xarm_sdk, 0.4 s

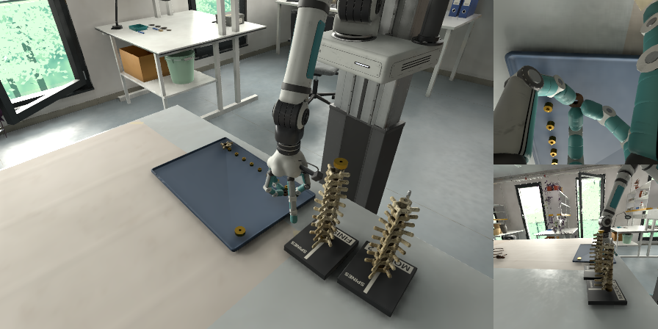R 510 211 30, 0 0 -100, 69 -72 0, 13, tips 0 -14 131, 101 -33 139, 9 12 132, -9 12 132, -99 -32 140. Base. Camera 974 721 626, -45 -68 -59, -83 56 -2
arm.set_servo_cartesian([510.0, 211.4, 30.2, 179.9, 0.0, 43.9])
arm.set_gripper_position(70)
arm.move_thumb(0.0, -14.0, 131.3)
arm.move_index(101.3, -33.0, 138.7)
arm.move_middle(8.5, 11.8, 131.7)
arm.move_ring(-8.9, 12.0, 131.9)
arm.move_little(-99.5, -32.3, 140.2)
base.move(0.0, 0.0, 0.0)

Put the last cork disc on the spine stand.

arm.set_servo_cartesian([510.0, 212.1, 33.1, 179.9, 0.0, 43.8])
arm.set_gripper_position(0)
arm.move_thumb(0.0, -11.0, 129.9)
arm.move_index(91.8, -29.8, 143.6)
arm.move_middle(6.5, 8.8, 129.7)
arm.move_ring(-6.2, 9.3, 129.7)
arm.move_little(-99.6, -33.1, 140.3)
